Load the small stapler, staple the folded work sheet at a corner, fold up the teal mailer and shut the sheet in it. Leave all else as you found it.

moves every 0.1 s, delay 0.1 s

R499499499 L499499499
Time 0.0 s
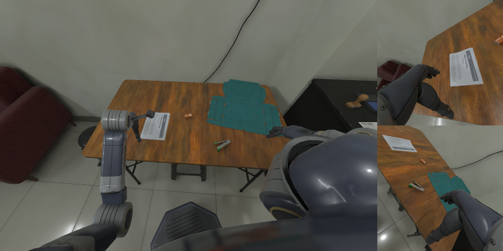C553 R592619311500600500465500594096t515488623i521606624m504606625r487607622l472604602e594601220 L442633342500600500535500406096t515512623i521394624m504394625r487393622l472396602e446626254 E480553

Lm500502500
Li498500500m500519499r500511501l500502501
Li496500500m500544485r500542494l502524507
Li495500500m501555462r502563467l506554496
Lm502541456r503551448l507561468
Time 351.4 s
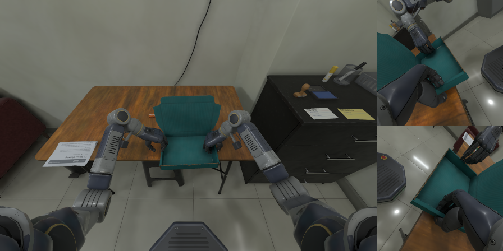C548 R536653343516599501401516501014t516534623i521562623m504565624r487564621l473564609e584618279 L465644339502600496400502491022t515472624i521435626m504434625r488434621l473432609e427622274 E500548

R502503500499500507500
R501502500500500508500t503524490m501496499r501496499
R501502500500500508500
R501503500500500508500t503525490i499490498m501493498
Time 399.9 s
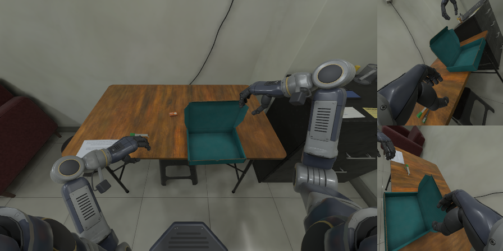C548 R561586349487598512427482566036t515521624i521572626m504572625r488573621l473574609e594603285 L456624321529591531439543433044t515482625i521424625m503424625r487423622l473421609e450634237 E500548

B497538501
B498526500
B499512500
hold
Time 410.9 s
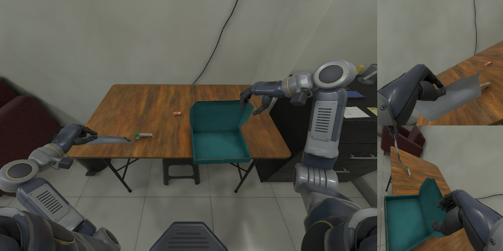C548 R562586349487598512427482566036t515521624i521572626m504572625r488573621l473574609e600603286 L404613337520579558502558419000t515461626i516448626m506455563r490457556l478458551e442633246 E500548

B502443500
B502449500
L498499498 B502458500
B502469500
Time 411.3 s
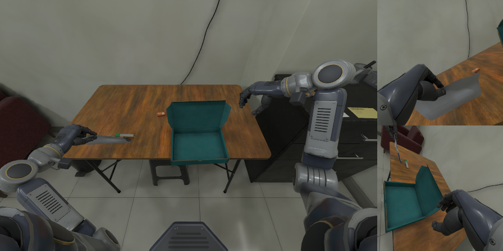C548 R561586349487598512427482566036t515521624i521572626m504572625r488573621l473574609e597603286 L403613337519579558502558419000t515461626i516448626m506455563r490457556l478458551e439633246 E500548

B501482500
hold
hold
hold
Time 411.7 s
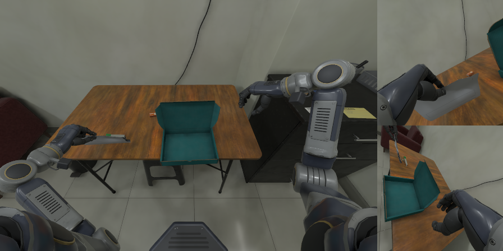C548 R560586349487598512427482566036t515521624i521572626m504572625r488573621l473574609e595603286 L403613337519579558502558419000t515461626i516448626m506455563r490457556l478458551e437633246 E500548

hold
hold
hold
hold
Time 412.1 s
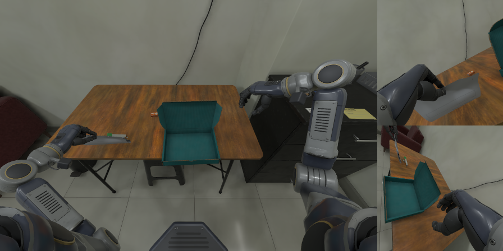C548 R561586349487598512427482566036t515521624i521572626m504572625r488573621l473574609e596603286 L403613337519579558502558419000t515461626i516448626m506455563r490457556l478458551e438633246 E500548

L499500499
hold
hold
hold
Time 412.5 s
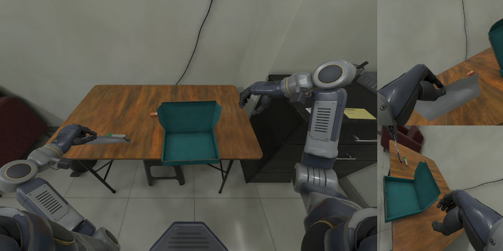C548 R561586349487598512427482566036t515521624i521572626m504572625r488573621l473574609e596603286 L403613337519579558502558419000t515461626i516448626m506455563r490457556l478458551e438633246 E500548

L503499499
L516498499
L532497499499500500500
L543497499
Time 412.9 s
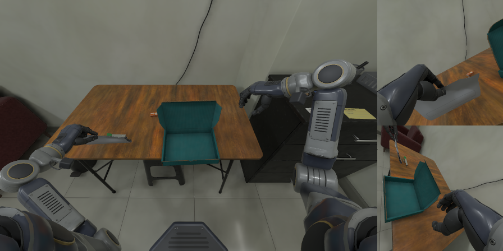C548 R561586349487598512427482566036t515521624i521572626m504572625r488573621l473574609e596603286 L406613337520579558502558419000t515461626i516448626m506455563r490457556l478458551e440633245 E500548

L548496499499500500500
L549496498499500500500
L549496498499500500500
L549496499498500500500
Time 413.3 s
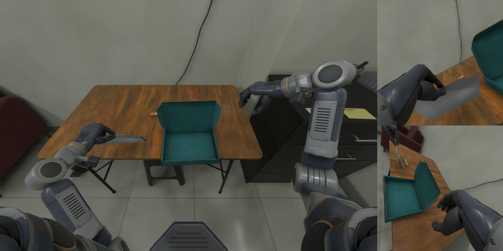C548 R561586349487598512427482566036t515521624i521572626m504572625r488573621l473574609e596603286 L429611336519581556502557418000t515461626i516448626m506455563r490457556l478458551e453634237 E500548

L549496499
L549496499499499499500
L549496499
L548496499499500500500
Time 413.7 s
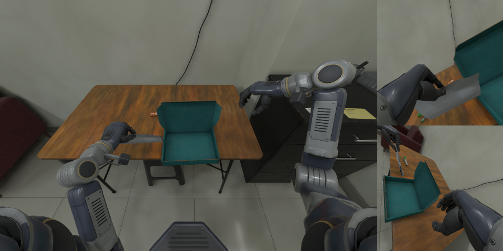C548 R561586349487598512427482566036t515521624i521572626m504572625r488573621l473574609e596603286 L449610336519582554503555416000t515461626i516448626m506455563r490457556l478458551e456633232 E500548

L548496499
L548496499499500500500
L548496499498499500500
L548496499
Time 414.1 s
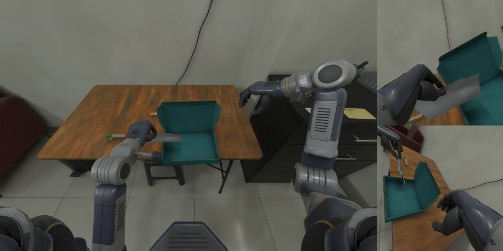C548 R561586349487598512427482566036t515521624i521572626m504572625r488573621l473574609e596603286 L474608336519583552503553415000t515461626i516448626m506455563r490457556l478458551e450634234 E500548

L547496499499500499500
L547497499498500499500e478496556
L546499500499499500500e486492557
L536509501505499500500e499497516
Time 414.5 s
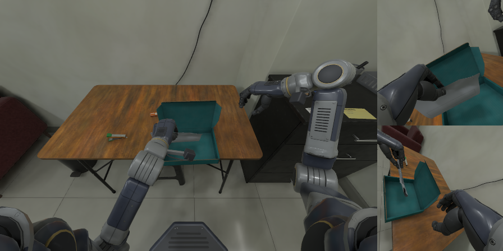C548 R561586349487598512427482566036t515521624i521572626m504572625r488573621l473574609e596603286 L495607336519584551503551414000t515461626i516448626m506455563r490457556l478458551e442632256 E500548

L524519502511499500500
L511527502515500500500
L502529503517500500500
L499529504515500500500
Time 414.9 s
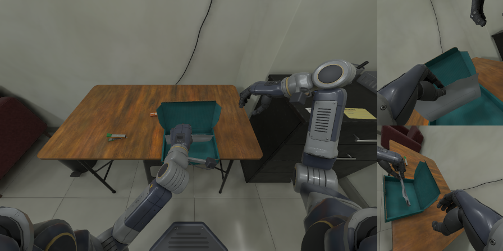C548 R561586349487598512427482566036t515521624i521572626m504572625r488573621l473574609e596603286 L505616338518574565504565424000t515461626i516448626m506455563r490457556l478458551e449634232 E500548

L499528505510501501500
L499525508505501500500
L499522509
L498520505499500500500
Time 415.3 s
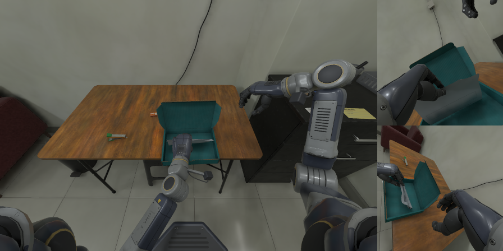C548 R561586349487598512427482566036t515521624i521572626m504572625r488573621l473574609e596603286 L505627341518566573503574433000t515461626i516448626m506455563r490457556l478458551e453632223 E500548

L498518500497500500500
L499516495496500500500
L500514493495500500500
L500515493493500499500
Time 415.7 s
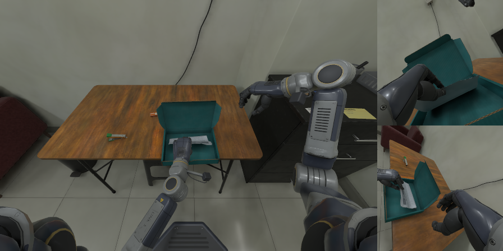C548 R561586349487598512427482566036t515521624i521572626m504572625r488573621l473574609e596603286 L504635342518568571503571430000t515461626i516448626m506455563r490457556l478458551e454632222 E500548

L499515494493499499500
L499514497492499500500
L499513499490500500500
L499513499490501500500
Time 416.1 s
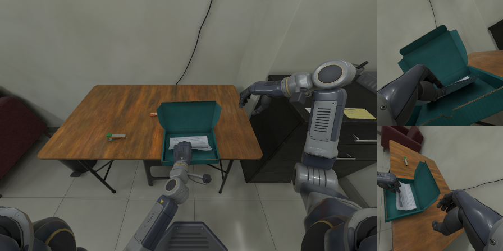C548 R561586349487598512427482566036t515521624i521572626m504572625r488573621l473574609e596603286 L505642339518576563504563423000t515461626i516448626m506455563r490457556l478458551e454631221 E500548

L500512498491501500500
L499507499
hold
hold
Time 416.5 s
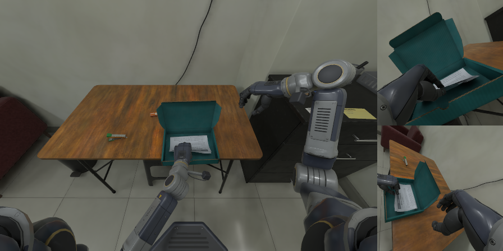C548 R561586349487598512427482566036t515521624i521572626m504572625r488573621l473574609e596603286 L505647339518583553503553415000t515461626i516448626m506455563r490457556l478458551e452632225 E500548

hold
hold
hold
L499499500
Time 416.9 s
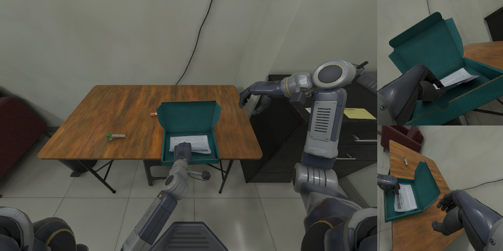C548 R561586349487598512427482566036t515521624i521572626m504572625r488573621l473574609e596603286 L505647339518583553503553416000t515461626i516448626m506455563r490457556l478458551e452632225 E500548

hold
hold
L499500499
hold
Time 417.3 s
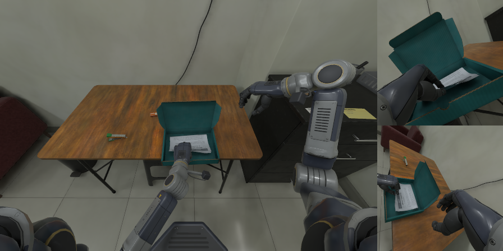C548 R561586349487598512427482566036t515521624i521572626m504572625r488573621l473574609e596603286 L505647339518583553503553416000t515461626i516448626m506455563r490457556l478458551e452632225 E500548

hold
Lt501485495i502513496
Lt501493497i501505498m500501503r500501502l500501501
Lt500506499i499490501m500502507r500502506l501501503
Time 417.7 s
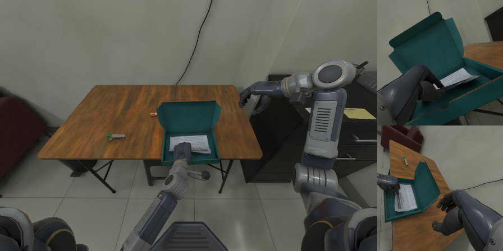C548 R561586349487598512427482566036t515521624i521572626m504572625r488573621l473574609e596603286 L504647339518583553503553416000t515461626i516448626m506455563r490457556l478458551e452632225 E500548

Lt500512499i498485500m500501507r500504507l501502508
Lt500512499i499486499m500500506r500502507
Li499489498m500500506
Lt500503500m500501503
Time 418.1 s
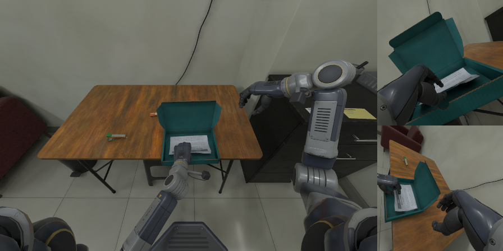C548 R561586349487598512427482566036t515521624i521572626m504572625r488573621l473574609e596603286 L504647339518583553503553416010t515472624i516437625m506456571r490461564l479461558e452632225 E500548

Li499497501m500500502r500499501l500500501
hold
Lr500500501
hold
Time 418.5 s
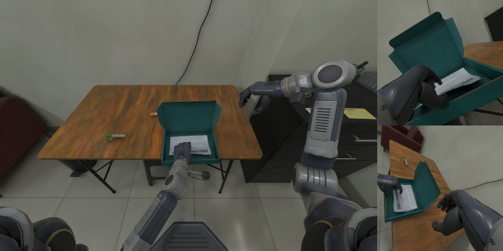C548 R561586349487598512427482566036t515521624i521572626m504572625r488573621l473574609e596603286 L504647339518583553503553416014t515474625i515432626m507457574r490460566l479461559e452632225 E500548

hold
L499486499
L499473498
L499469497
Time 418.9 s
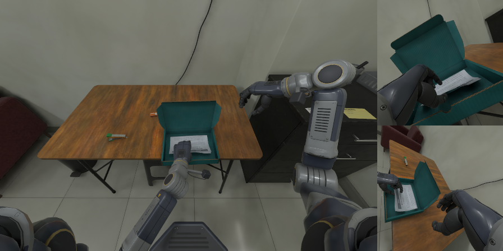C548 R561586349487598512427482566036t515521624i521572626m504572625r488573621l473574609e596603286 L504641339518583553503554416014t515474625i515432626m507457574r490460566l479461560e451633227 E500548

L499468497
L497467497
L492467496500501500500
L480471494499505502500
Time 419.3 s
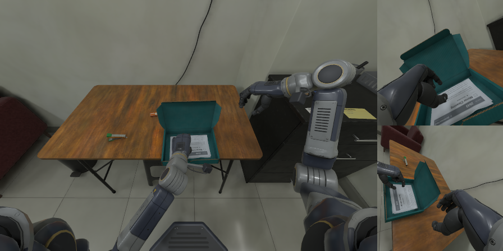C548 R561586349487598512427482566036t515521624i521572626m504572625r488573621l473574609e596603286 L504629338518583553503553416014t515474625i515432626m507457574r490460566l479461560e449634233 E500548

L466475491498508505500
L456480489497510506500
L452484489496512506500
L451485489496513506500
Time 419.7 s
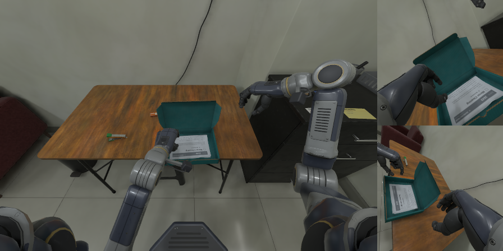C548 R561586349487598512427482566036t515521624i521572626m504572625r488573621l473574609e596603286 L488619334519586547489550414014t515474625i515432626m507457574r490460566l479461560e452633228 E500548

L452484488496513507500
L454484488496513507500
L456485488496512506500
L461488489496511505500
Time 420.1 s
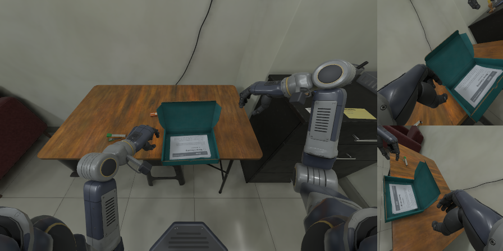C548 R561586349487598512427482566036t515521624i521572626m504572625r488573621l473574609e596603286 L465611328518591538466542416014t515474625i515432626m507457574r490460566l479461560e449634239 E500548

L470491492497509504500
L483495495498505503500
L495498498
hold
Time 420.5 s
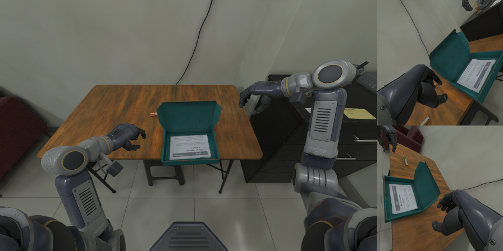C548 R561586349487598512427482566036t515521624i521572626m504572625r488573621l473574609e596603286 L456609326517593534457538418014t515474625i515432626m507457574r490460566l479461560e444634246 E500548

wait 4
L500500499
hold
L500500499
hold
hold
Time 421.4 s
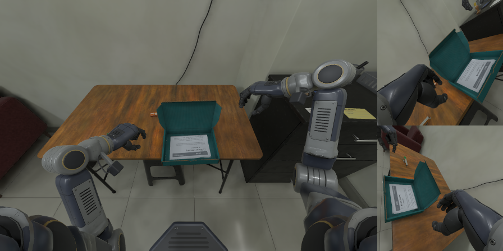C548 R561586349487598512427482566036t515521624i521572626m504572625r488573621l473574609e596603286 L457609326517593533457538418014t515474625i515432626m507457574r490460566l479461560e443634246 E500548

Lt500501500i500498500m500500501
Lt500509502i500489502m499501510r500501505l500501501
Lt500522501i501477501m498489532r499498526l502503513
Lt500531499i502471499m496460547r496472550l499491538
Lt500528497i505475497m498440539r497446549l493459547
Lt500519497i505484497m499448518r498437527l491438529
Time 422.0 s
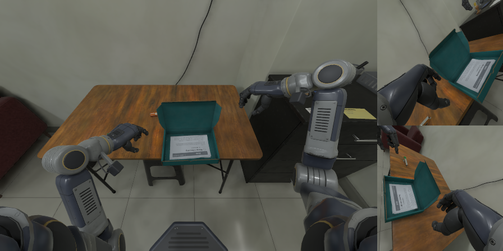C548 R561586349487598512427482566036t515521624i521572626m504572625r488573621l473574609e596603286 L457609326517593533457538418050t515493626i516410627m505446607r489458595l480464576e444634246 E500548

Lm501476502r501464507l492448506
Lm501490499r501484498l499474495
Li501499500r500493499l501489495
Ll501494497
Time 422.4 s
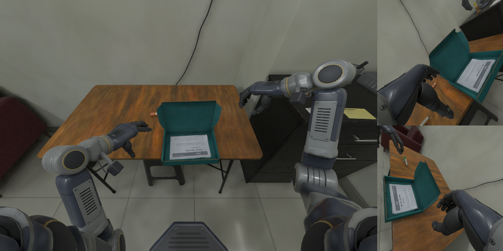C548 R561586349487598512427482566036t515521624i521572626m504572625r488573621l473574609e596603286 L457609326517593533457538418096t515512623i521395624m504396625r488399622l471400605e444634246 E500548

R501499503t500498500i500502500m500502500r500502500l500503500 L497494505499502501500t500492501i500508501m500511500r500507500l501505503e483497514
R502499510499500499500 L492483515496505502500t500489501i500512501m500512500r500511500l500510505
R498498517498499498500 L486474524494508504500t500485501i500511500m500512500r500510499l501509504
R489497521498499498500 L483467530493511505500t500487500m500512500r500510499l500508503e452464567
